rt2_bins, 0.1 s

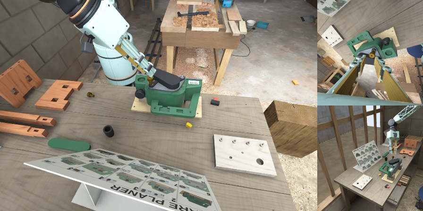R 401 -577 244, 45 26 -85, -77 60 -22, 35. Camera 535 -1018 582, -13 62 -77, 99 16 -4

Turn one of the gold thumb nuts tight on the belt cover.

0 129 129 128 114 135 149 204
